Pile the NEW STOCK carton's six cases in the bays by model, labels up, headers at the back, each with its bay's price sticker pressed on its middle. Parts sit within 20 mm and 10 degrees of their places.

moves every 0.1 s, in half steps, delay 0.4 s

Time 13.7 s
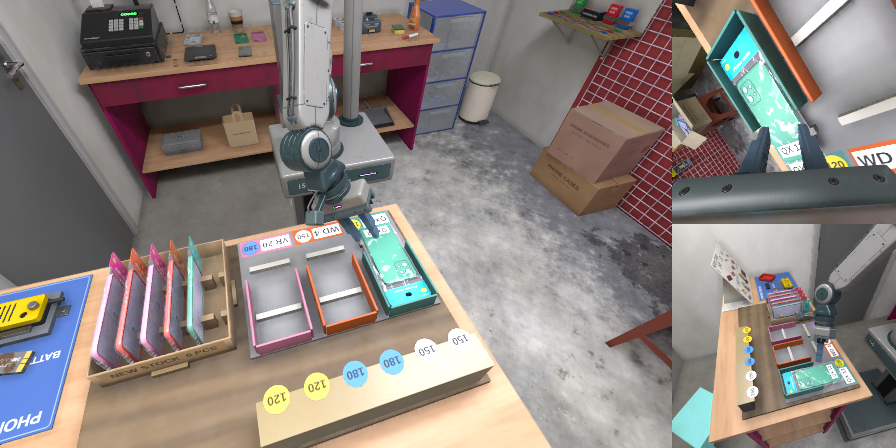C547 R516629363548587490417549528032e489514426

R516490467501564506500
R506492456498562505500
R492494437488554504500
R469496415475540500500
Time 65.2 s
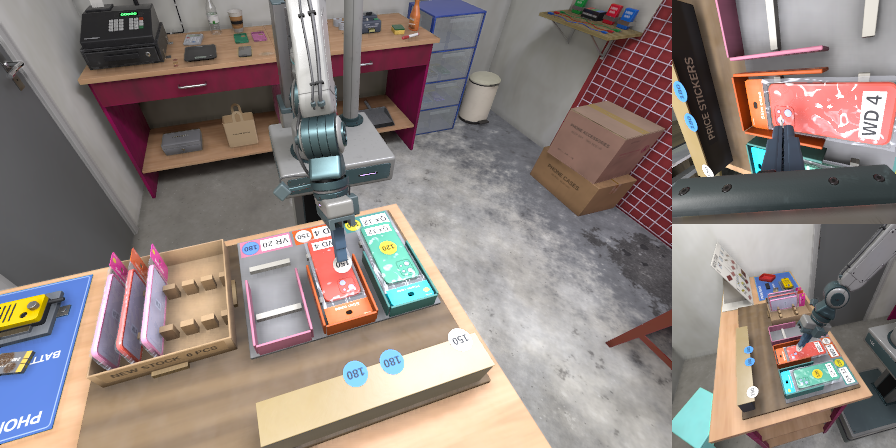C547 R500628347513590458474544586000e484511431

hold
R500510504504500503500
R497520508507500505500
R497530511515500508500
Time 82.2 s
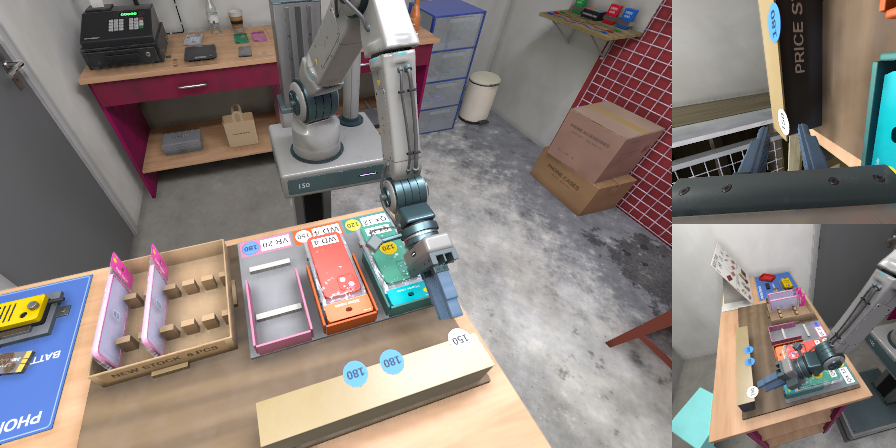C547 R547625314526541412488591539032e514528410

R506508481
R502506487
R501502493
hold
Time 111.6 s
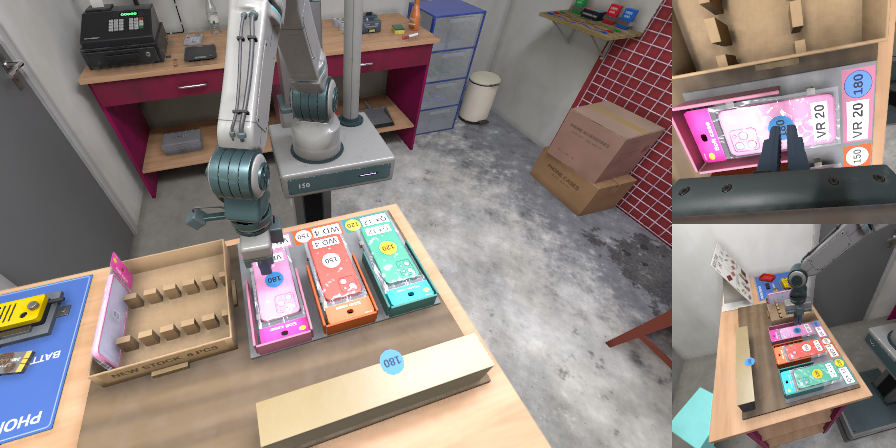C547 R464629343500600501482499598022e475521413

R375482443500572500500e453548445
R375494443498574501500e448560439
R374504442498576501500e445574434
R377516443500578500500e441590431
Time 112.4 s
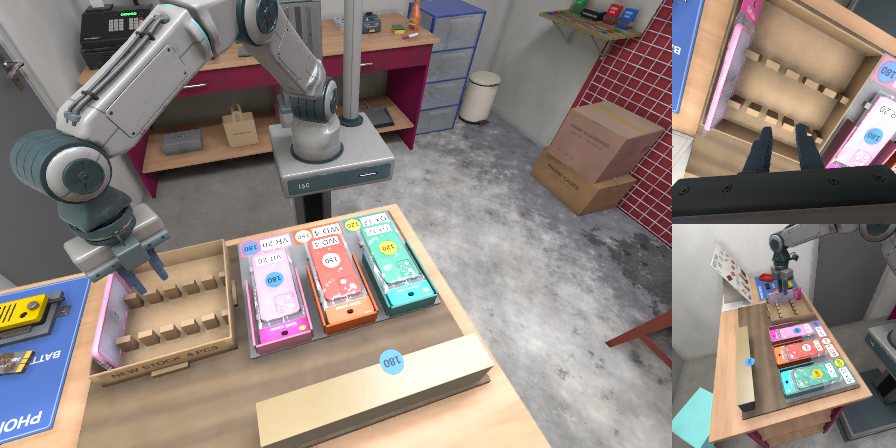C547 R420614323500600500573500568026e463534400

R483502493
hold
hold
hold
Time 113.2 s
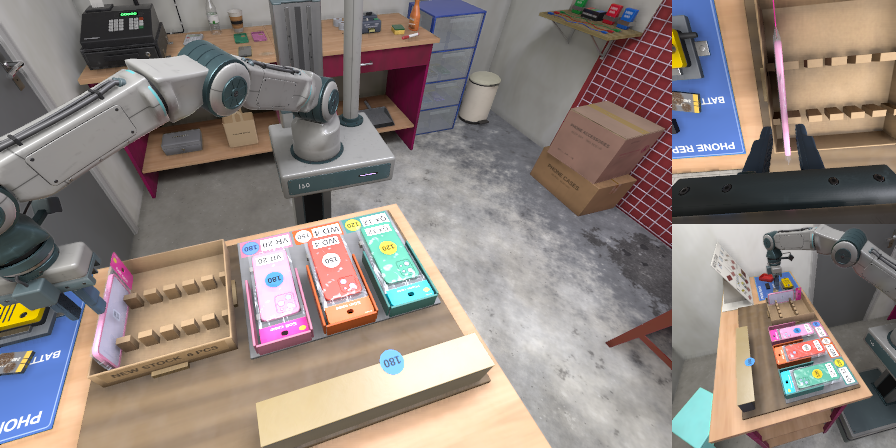C547 R400618314500600500596500529026e448557387

R500544500
R498536501
R500520500
hold
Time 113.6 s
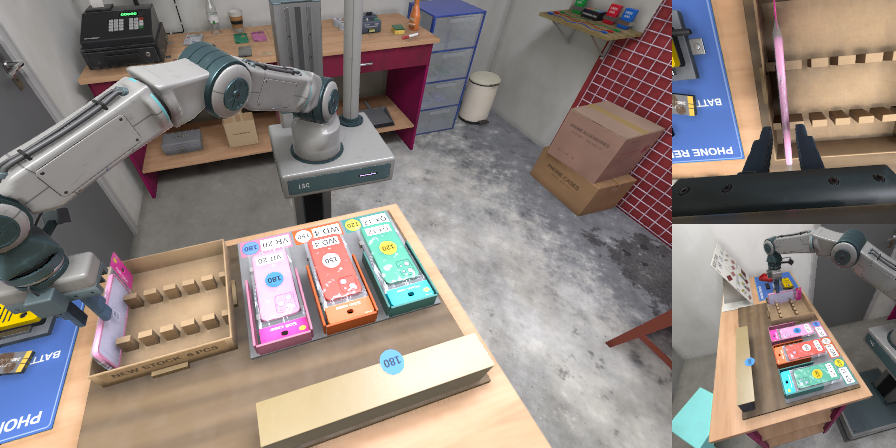C547 R400625314499600500596501529026e449558387

hold
R500500500500500500483
hold
hold
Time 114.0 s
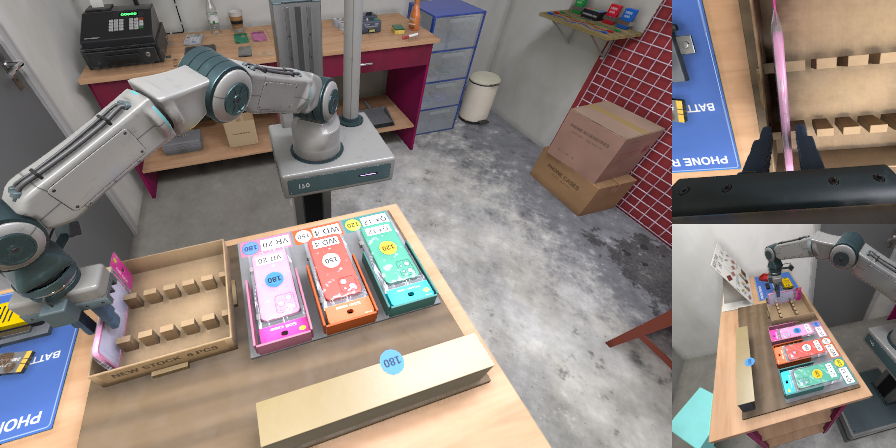C547 R400631314499600500596501529026e449559386

hold
R500500500500500500497
hold
hold
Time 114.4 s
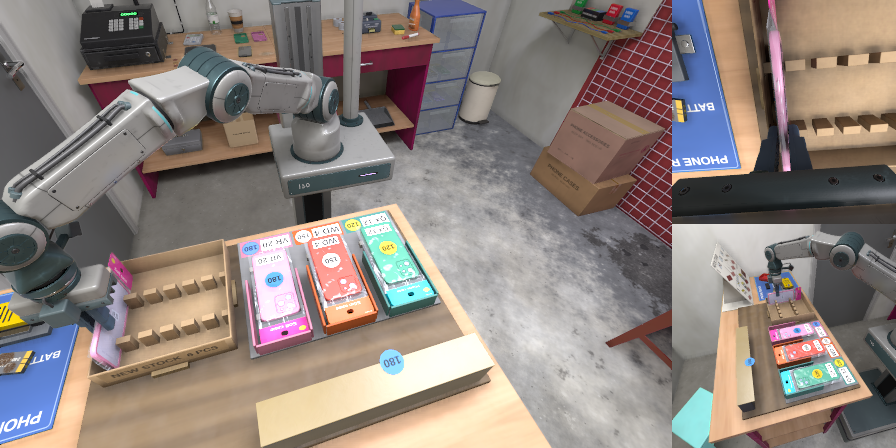C547 R400631314499600500596501529010e449559386

R500482500
R501462502
R498432505
R498414513
R494412532500494500500
R497424554500484500500
R509440561500460500500
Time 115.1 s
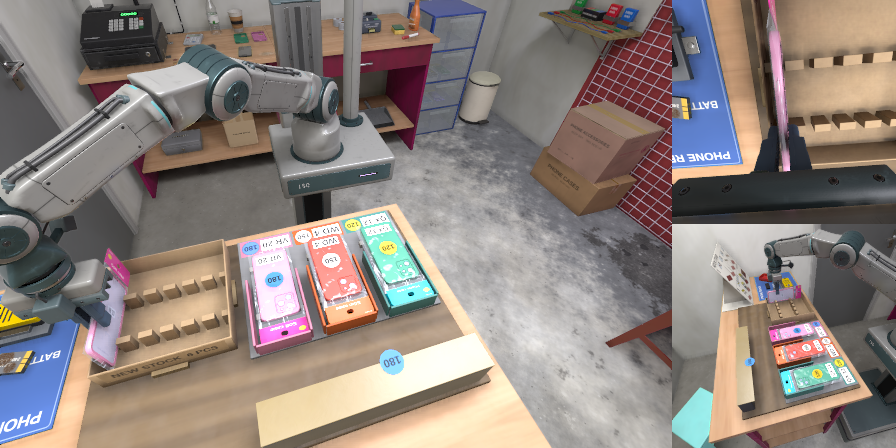C547 R400626314499600500596501529010e449558386

R527454556500434500500
R548472540499412498500
R561484529501398497500
R567494524500392496500
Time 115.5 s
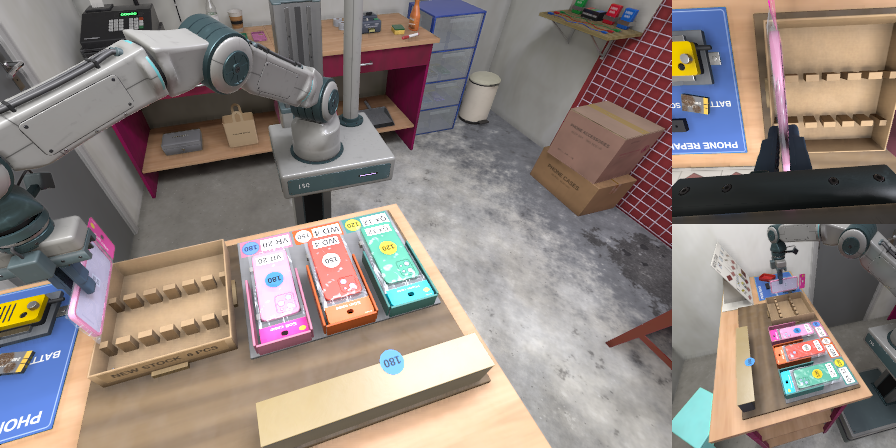C547 R399610321499600499593501536010e450549391

R568498523499392494500
R569500525499392494500e505464540
R569502525497392495500
R570504522495394491500
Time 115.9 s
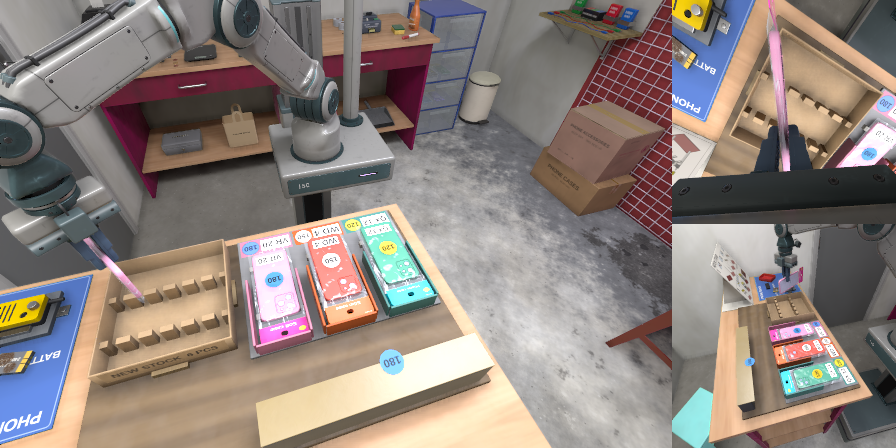C547 R409605329501600499554500584010e455535401

R571506524493396486500
R572508525491398482500
R572508525488398481500
R572510525488400481500
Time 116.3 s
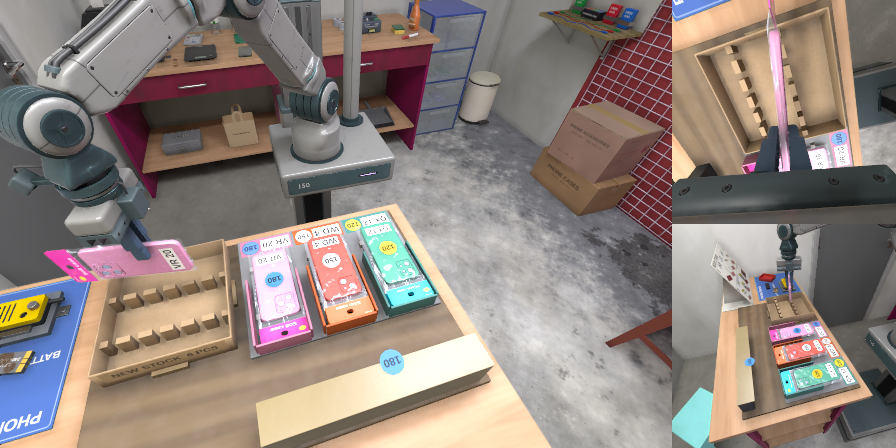C547 R423605334505600500482501598010e457527409

R572512525489402479500
R574516524488410473500
R571522524488418468500
R571530524488432461500
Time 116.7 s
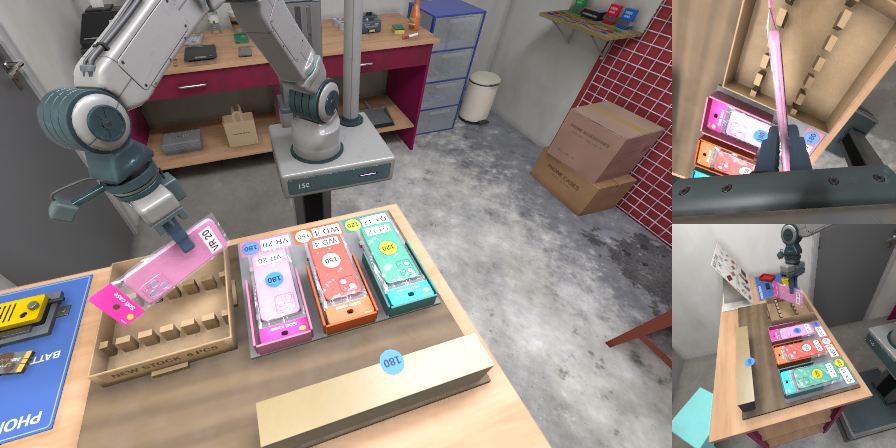C547 R437607339517599501423512562010e457523416

R568534523488442456500e452526491
R559532521489456458500
R545524517494466467500
R527514508497480481500
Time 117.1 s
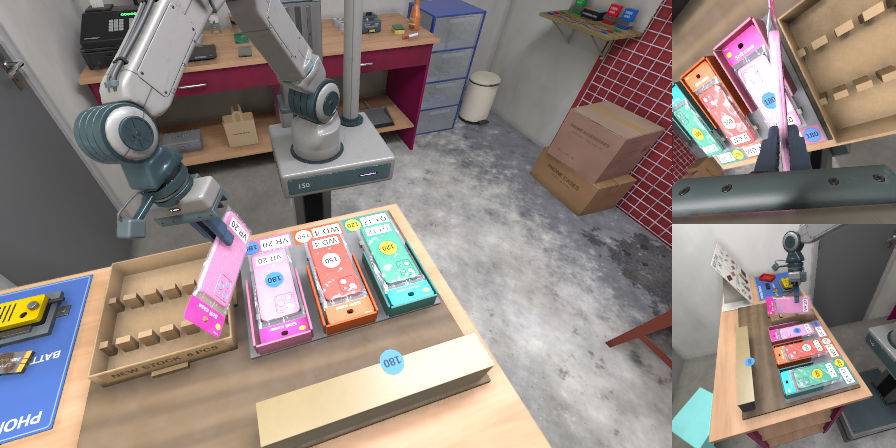C547 R452611344533594508406532506010e455523418

R513506502
R501500502
hold
hold
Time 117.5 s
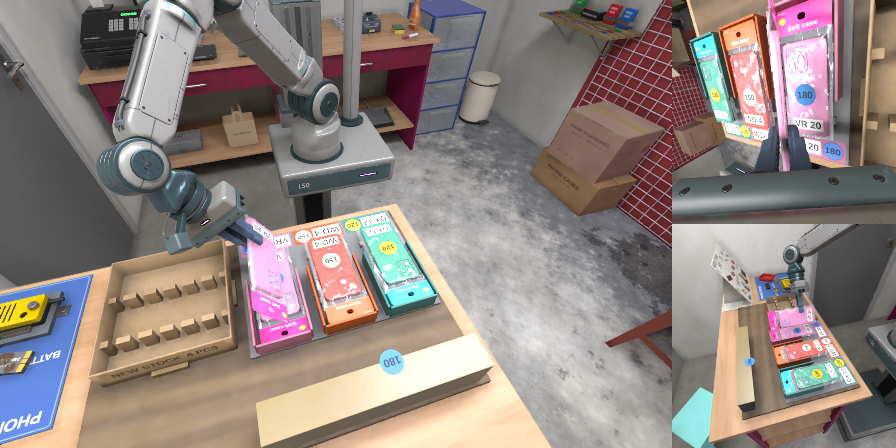C547 R463616347553584516420555477010e446528416

R504514503
R509526504502500499500
R516540505503500501500
R518542504
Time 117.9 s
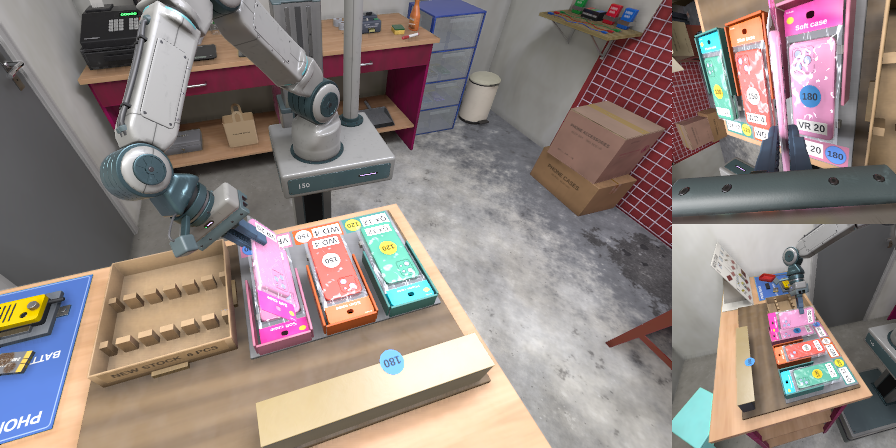C547 R464617347554583516421556476010e445529415

R517536507
R512526505500498500530
R506514503
hold
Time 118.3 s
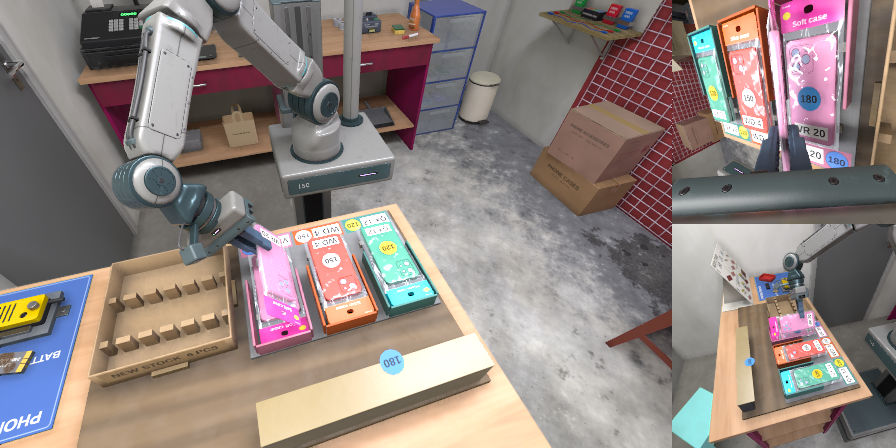C547 R466622348553583517421556477010e445530414

hold
R497500499
R489506497
R480514492
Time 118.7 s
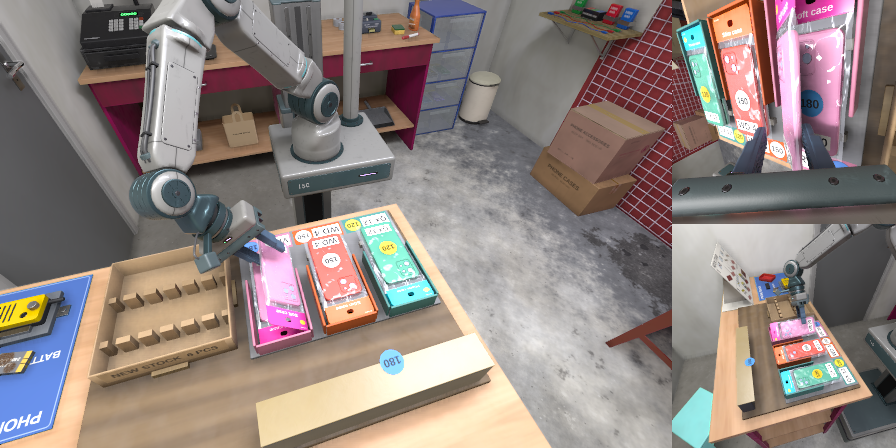C547 R468627349553583518421556476040e445531412

R473524492
R469530492
R471528493
R474522493
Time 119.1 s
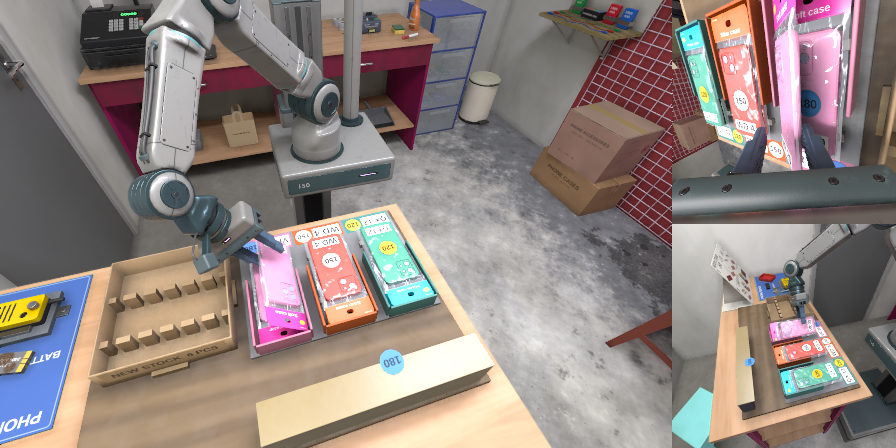C547 R467628349553583518421556476040e445532412

R478516493
R481510494
R484500495
R486488494
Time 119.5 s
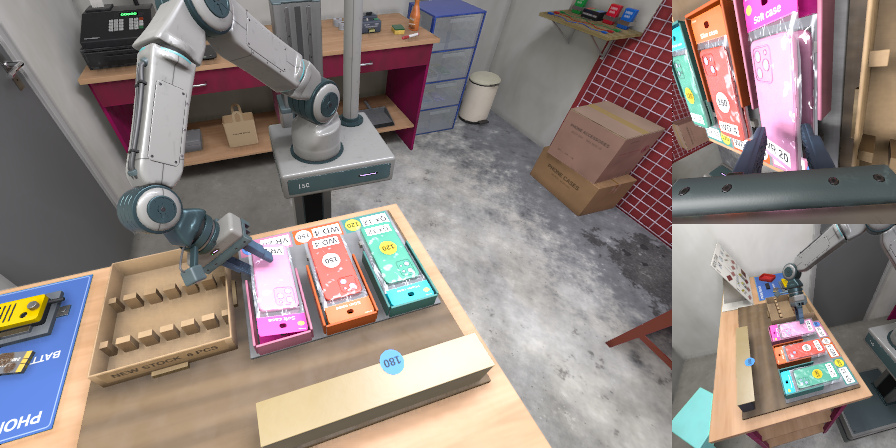C547 R461633347553583518421556476040e441536409

R489480497
R493478499
R497484499
hold
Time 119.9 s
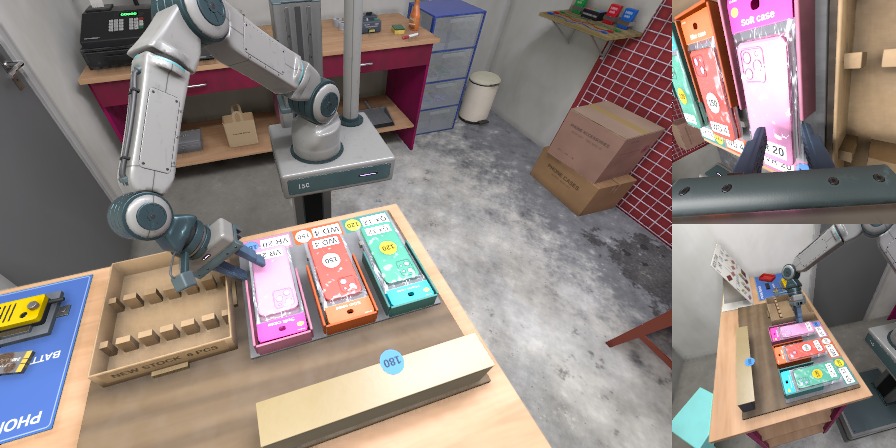C547 R457635346553583518421556476040e439538408

hold
hold
hold
R500494500502518504492
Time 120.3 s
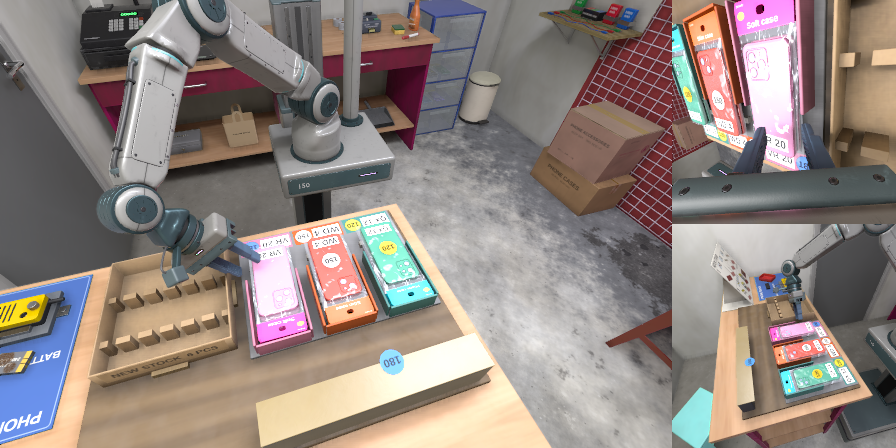C547 R456631345553583518421556476040e439537409

R502488499503538505500
R504480498504558507500
R508480494505570509500
R515482490506576511500
R527486486506578511500
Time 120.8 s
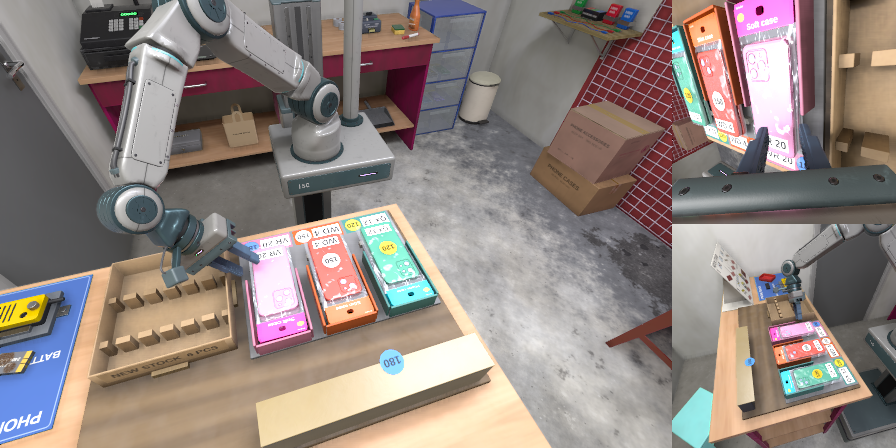C547 R456631345553583516419556479032e440536409

R535490484504578512500
R537490480504578512500
R538490482506578511500
R538492482505578509500
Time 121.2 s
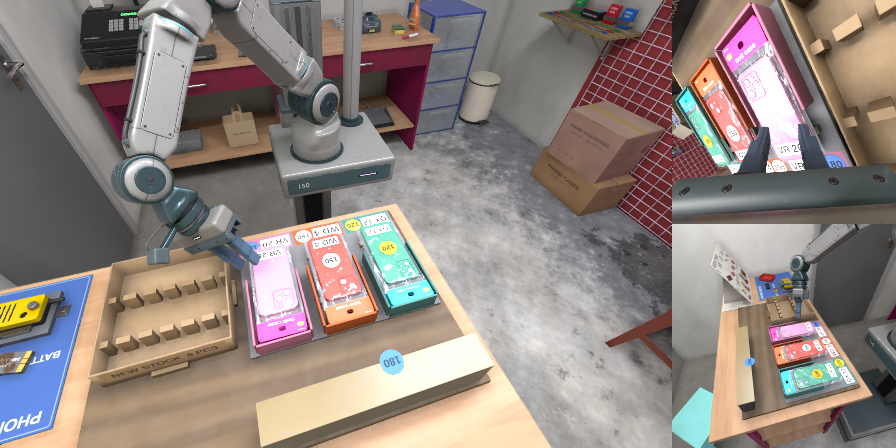C547 R458627344550586495416550519032e446527417

R541492479500576509500
R549492472495570507500
R564494459484554504500
R579498447473536501500
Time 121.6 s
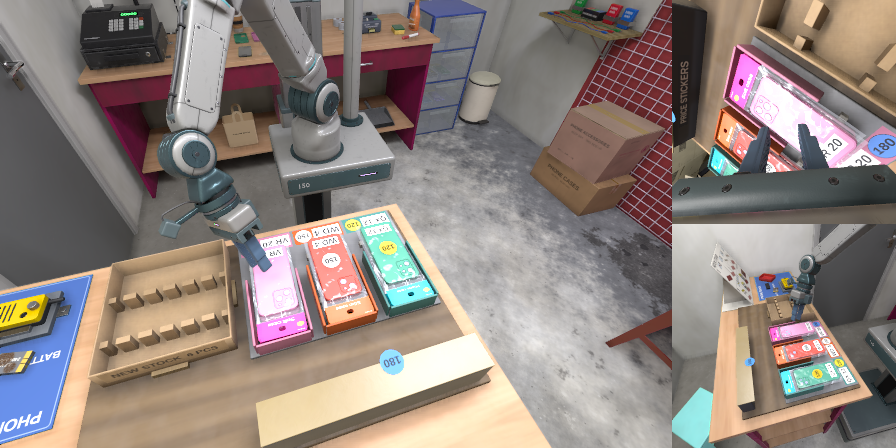C547 R465625341534590474435543563032e460518423

R594502437462522497500
R602502431454512495500
R602504431452504491500e444532448
R598502433452498487500e426548433
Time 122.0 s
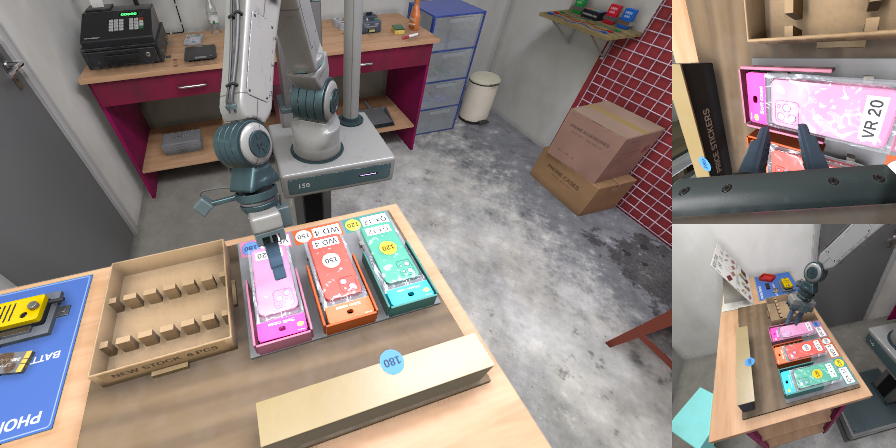C547 R475624335514590458468544584032e474514426

R600500432454492481500e423566418
R602502433455490479500
R588500440460492480500
R568500453467494484500
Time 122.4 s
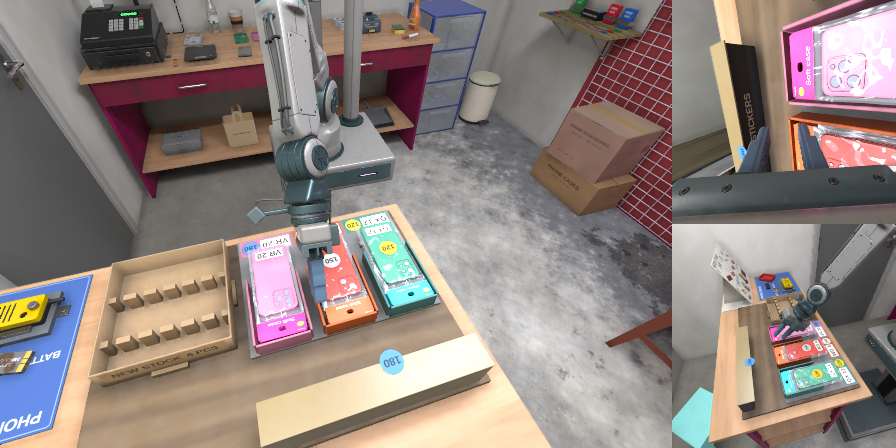C547 R496625320512571431479570569032e470520416

R542498473479494491500
R518500491
hold
R498500501
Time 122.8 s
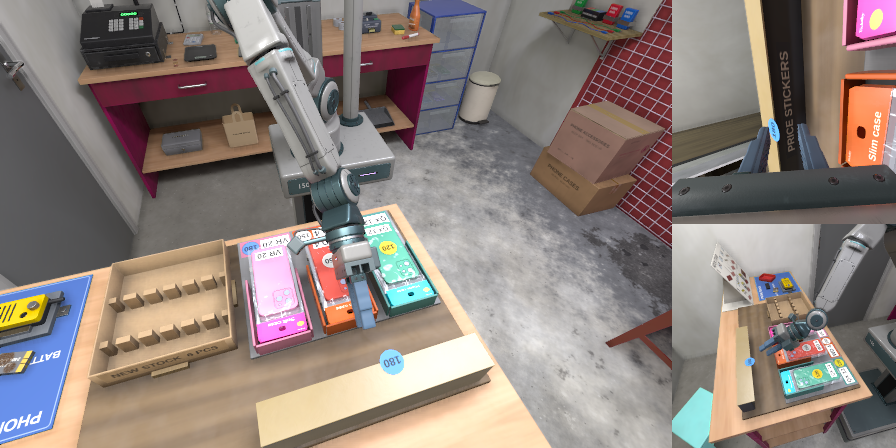C547 R513625309522550416486587547032e462531403

hold
R500502496
R503506489
R506512481
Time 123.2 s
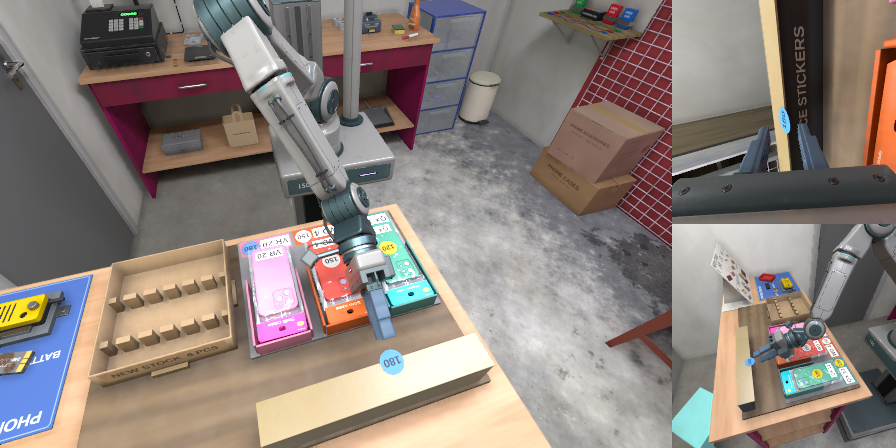C547 R519625305526541412488591539032e460537397

R505516475
R506514477
R506510481
R505506488
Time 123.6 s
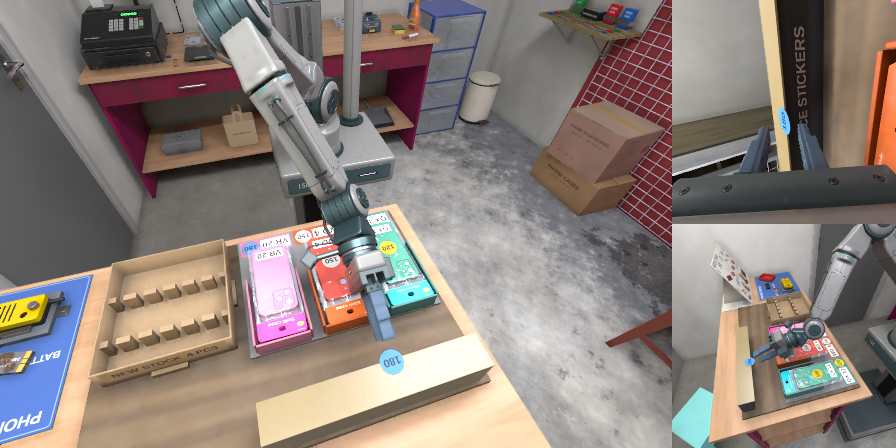C547 R519625304526541413488591539032e460538397

hold
hold
R500500500499500503468
hold
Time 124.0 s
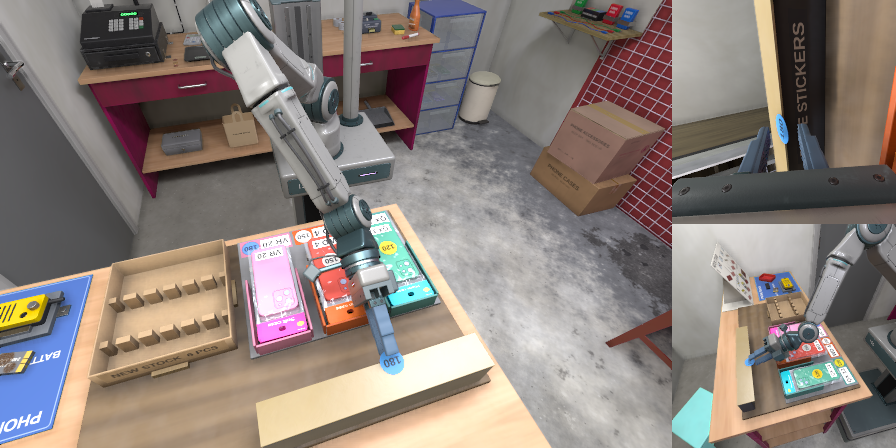C547 R520628300526541413488591539032e461541393

R500498500500500500500
hold
hold
R500496500501504493500
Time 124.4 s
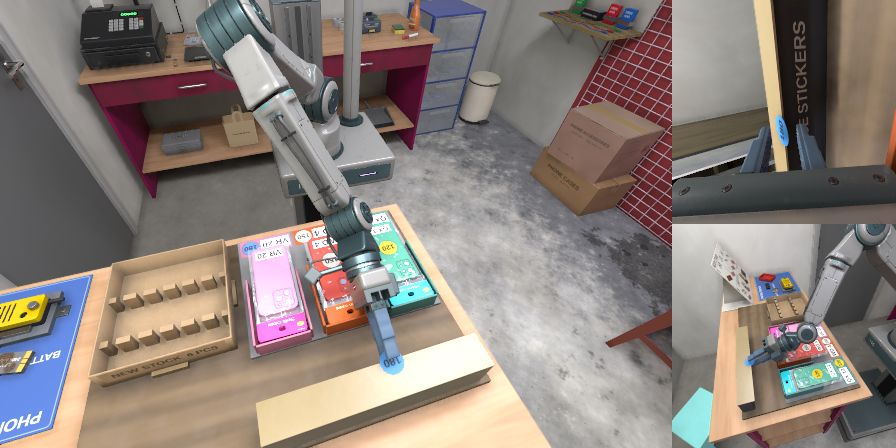C547 R520629299526541412487591539001e461542393

R500490500505508484500
R498486501507510478500
R496488502507510478500
R498494501504506486500
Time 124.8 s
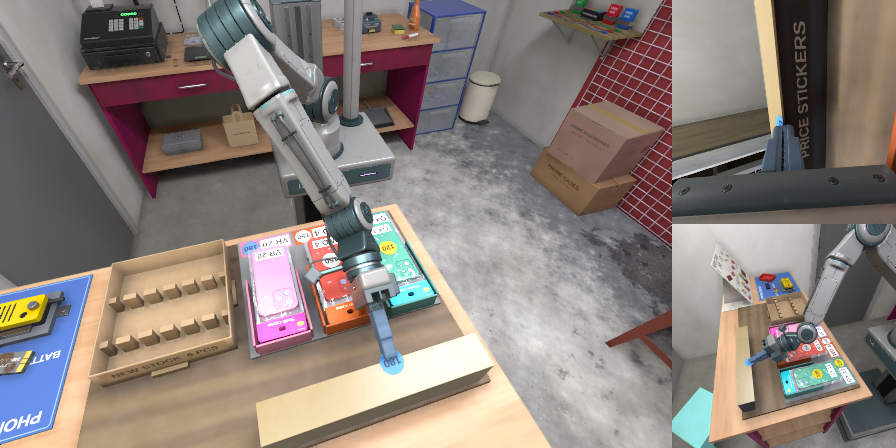C547 R520629299526541413488591539000e461541393

hold
hold
R502500499
hold
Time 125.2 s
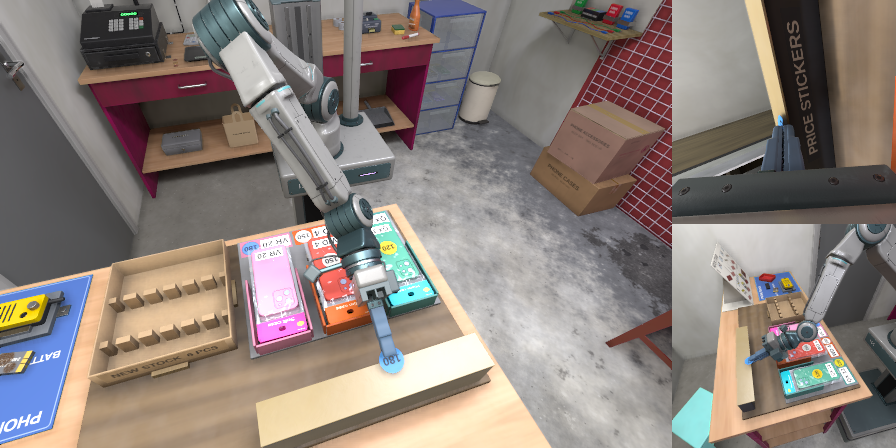C547 R520627299526541412501590543000e459541394

R501498502501498502500
R499492503504494512500
R493486508508492520500
R484482517513490525500
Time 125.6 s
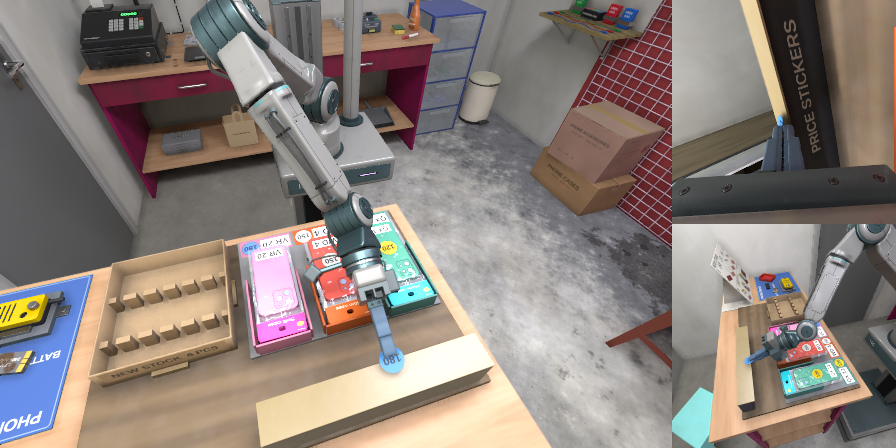C547 R520626299526541413504590543000e458542394

R465486532519490524500
R437492549526492520500
R417498562531496515500
R407502569533500512500
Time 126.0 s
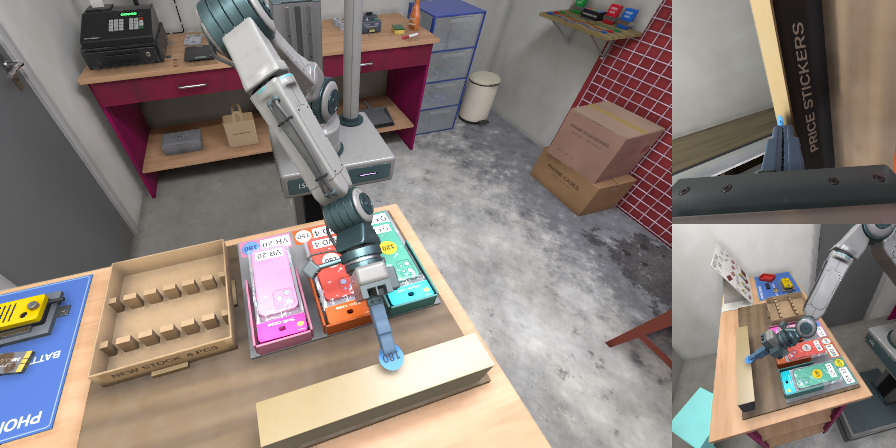C547 R520624300525547415494588547000e461538396

R405506573534500509500
R404506575534500509500
R404506575532500510500
R406506574530500509500
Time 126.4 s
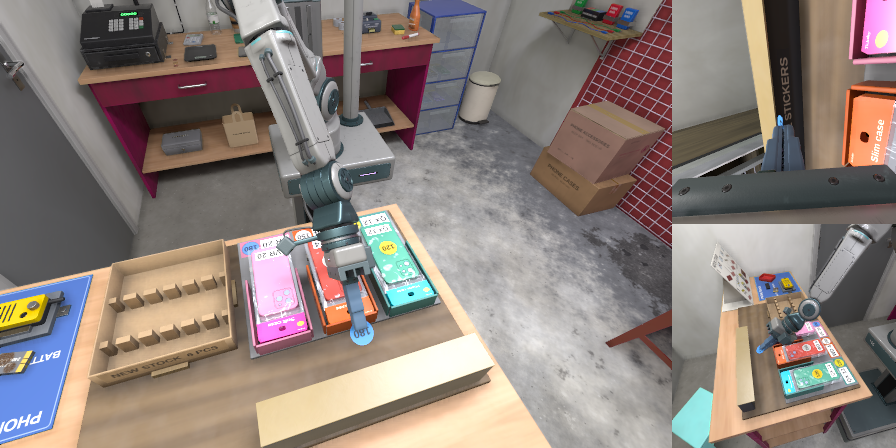C547 R506623310522564426481577561000e465526408

R407510572530500509500
R408514571530500509500
R422516561527500508500
R438518550524500508500
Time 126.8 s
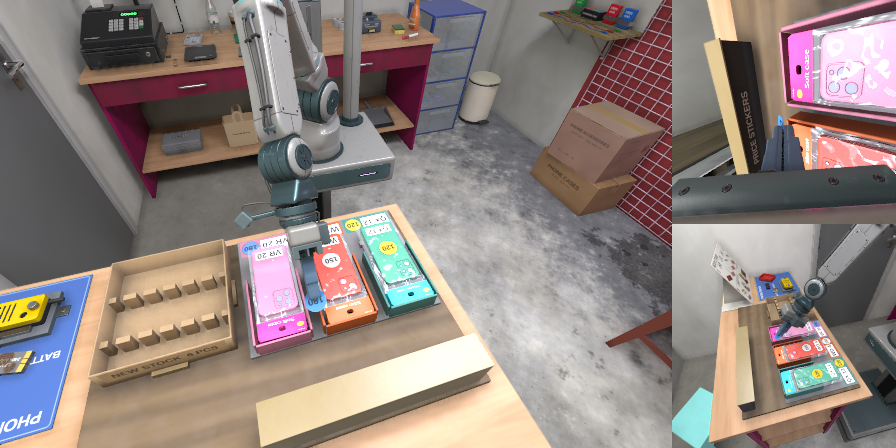C547 R488624325517580443477560577000e467517421

R459516533516500505500
R480510517508500503500
R494504505
hold
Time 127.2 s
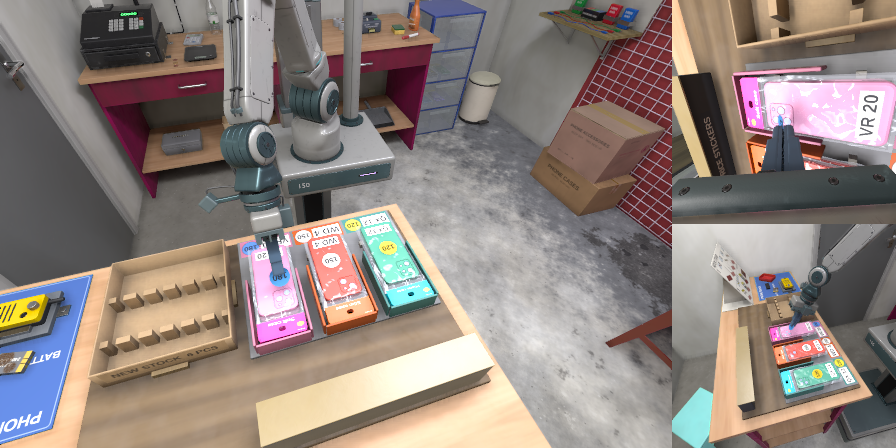C547 R471627339513590459474543586000e469514427

hold
hold
R502508504503500501500
R501516506505500502500
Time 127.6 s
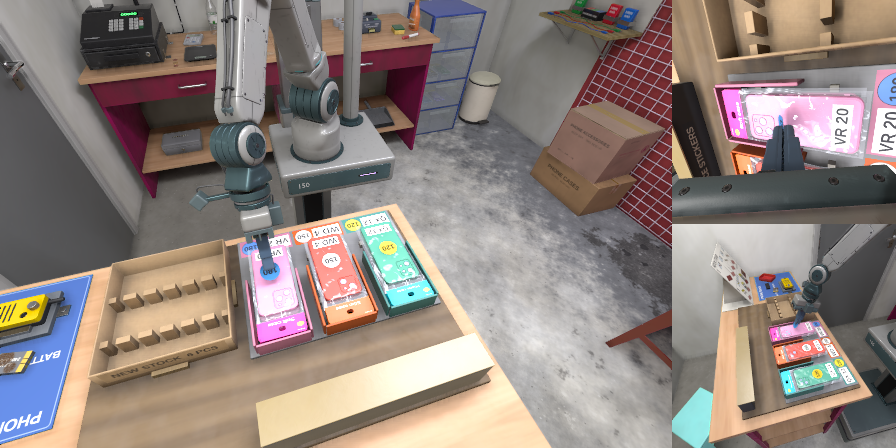C547 R467628342511593464473538589000e469514427

R501524511511500503500
R499526512516500505500
R499524512523500508500
R499520507528500510500
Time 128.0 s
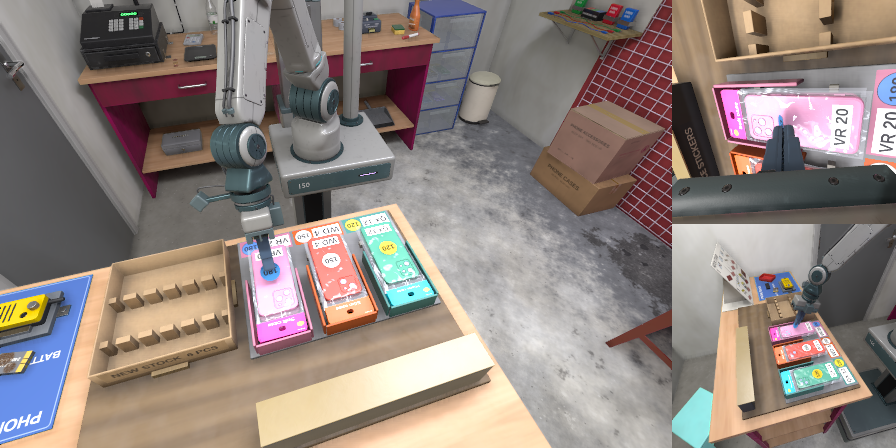C547 R467629343511593465473537589000e469514427

R500516504532500510500
R500512504535500511500
R499508503531500511500
R500508500525500509500
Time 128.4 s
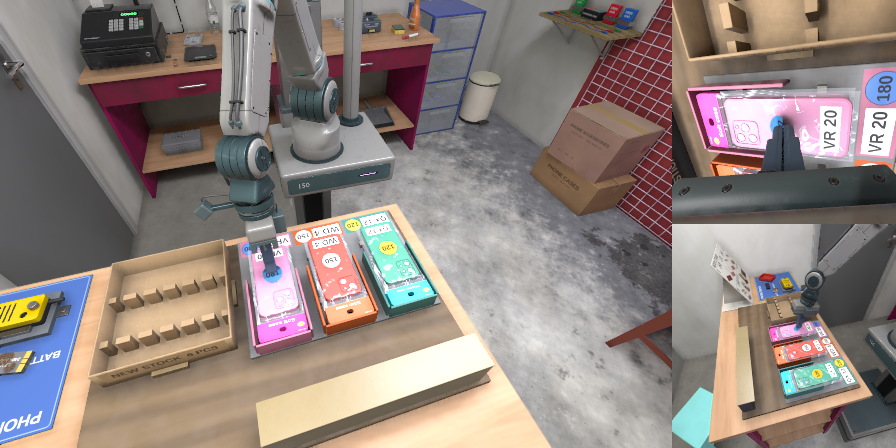C547 R467634345507597477472524593000e471516422

R500508500516500505500
R500510500510500502514
hold
R500508500503500501500
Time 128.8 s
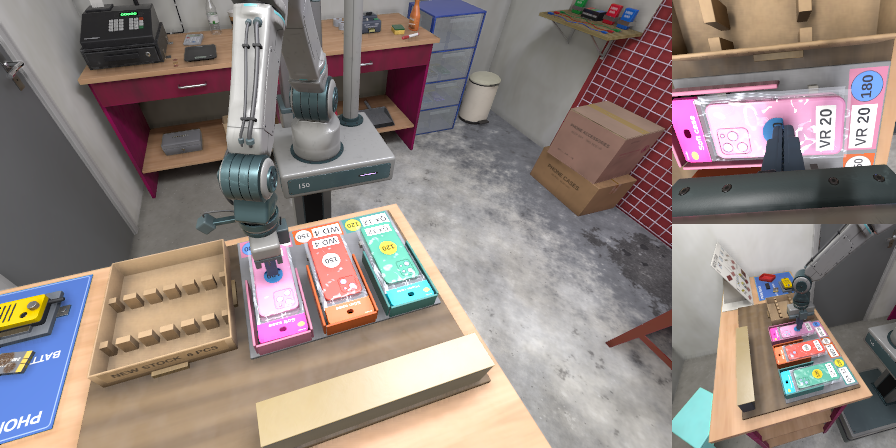C547 R467636345500600499471501596000e476520413

hold
R499508503500500500514
R498510505
R500510504
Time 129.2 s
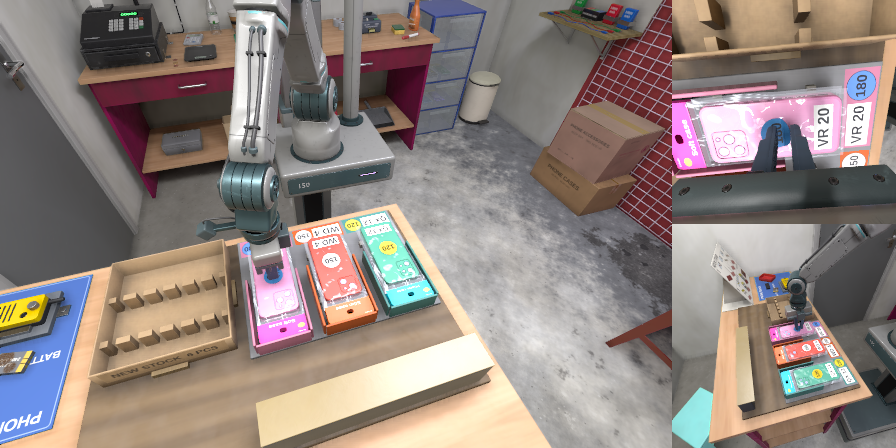C547 R466636345498600505471495596014e477522410

R500502504
R500494504497500499500
R503492494495500498500
R504490486492500497500
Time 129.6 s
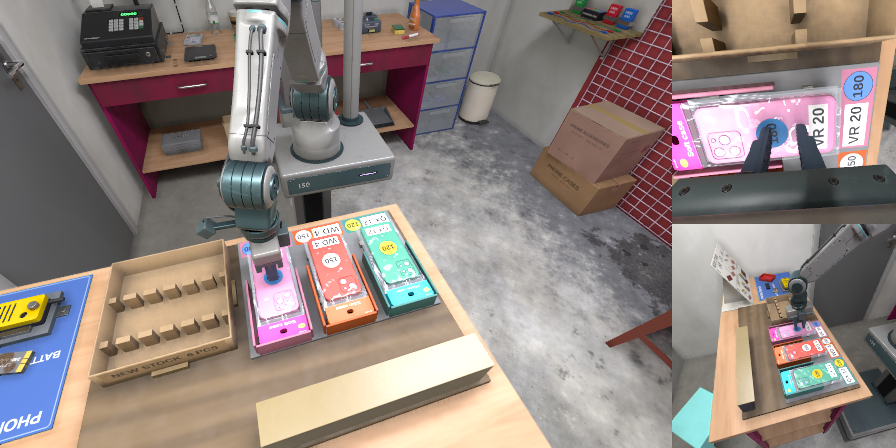C547 R466636346498600505471495596028e477522410

R504496486
hold
R500500500
R498500501499500498472
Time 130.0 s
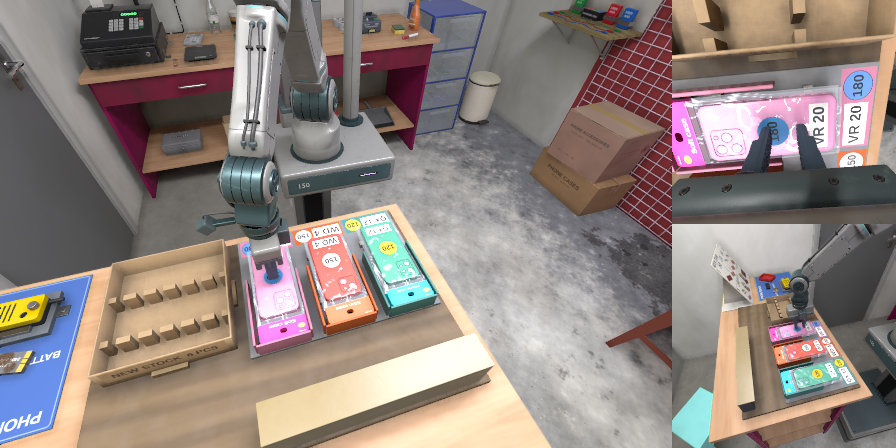C547 R466635346498600502471498596028e477521412

hold
hold
hold
hold
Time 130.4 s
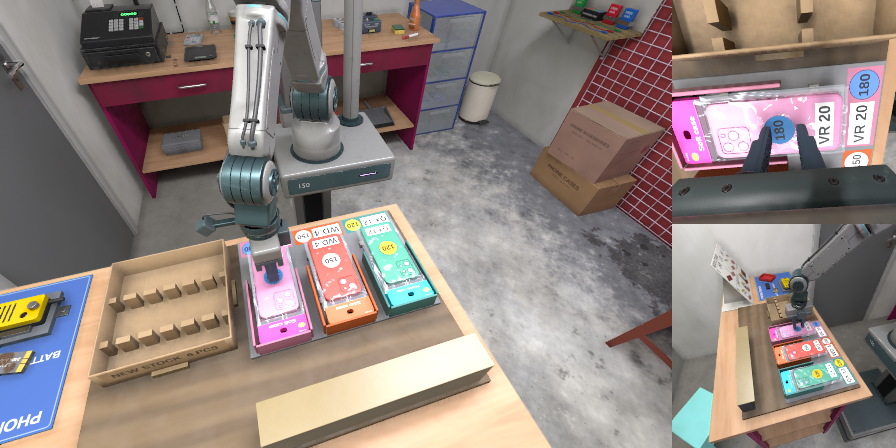C547 R467635345499600501471499596028e477521412

R500508500
R500518500
R500526500
R500524500
R500526500
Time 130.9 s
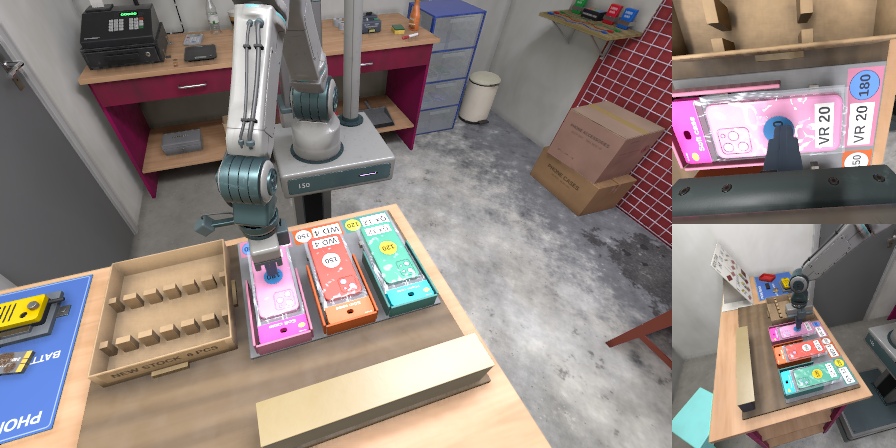C547 R467635345500600500471500596000e476521412

hold
hold
R500504500
R501480502
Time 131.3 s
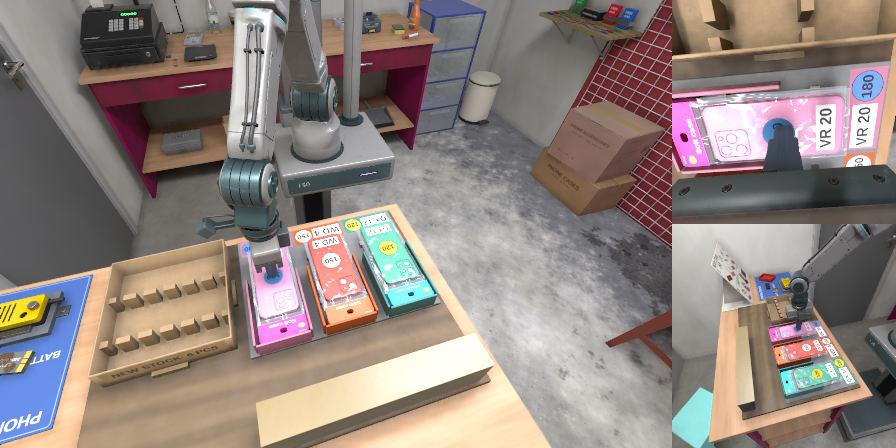C547 R467637345500600500471500596000e476522411

R500460509500500500500
R500442521496500500540
R497432538492500497540
R497422554491500496540
R494416566489500497523
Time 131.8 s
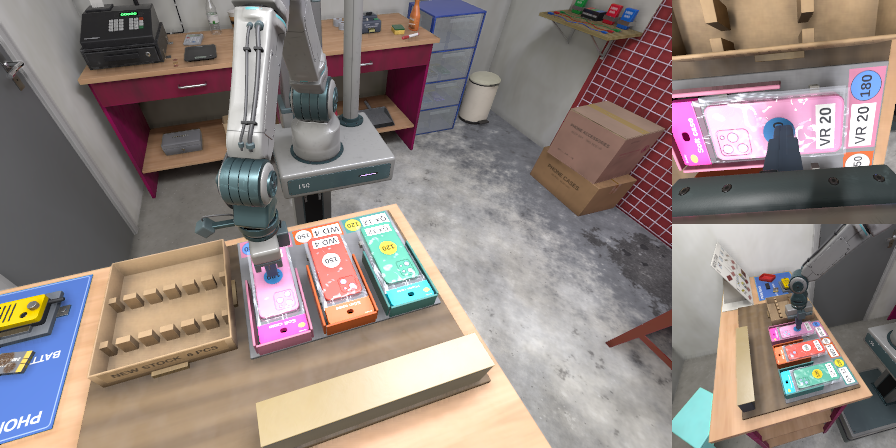C547 R467635345500600500471499596000e477521412

R494416571487500498500
R494420571486500496500
R493422569488500495500
R495434559491500496500
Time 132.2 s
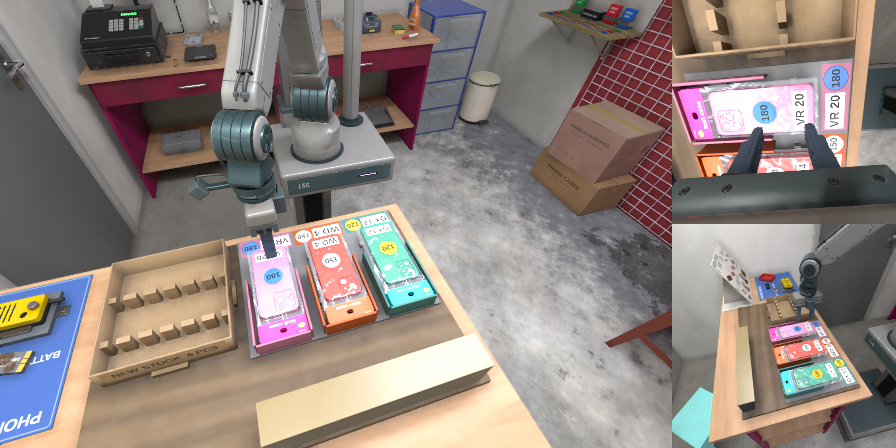C547 R466620353501600495471505596059e478514425

R498450544494500497500
R499472523
hold
R500500500500500500500
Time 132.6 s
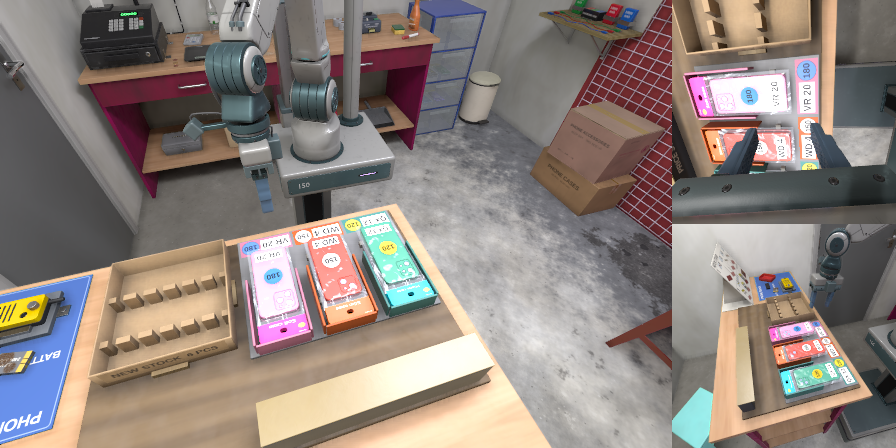C547 R465604367504599486472515595060e481507449

hold
hold
hold
hold
